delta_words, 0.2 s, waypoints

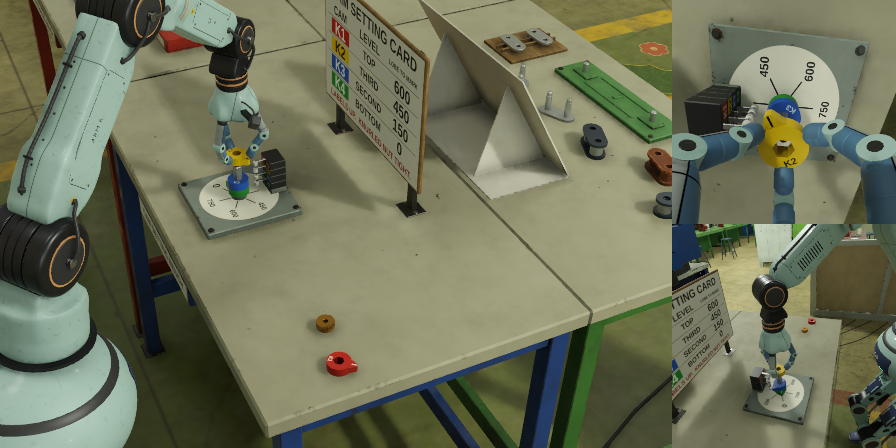R -193 1073 1617, -1 100 0, -100 -1 -2, 36, tips 0 -26 145, 22 13 145, -22 13 145. Base. Camera 1194, 0 61 79, 100 0 0

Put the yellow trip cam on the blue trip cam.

R down 11 tipaway 0 close 15t500518492i476486487m524486486
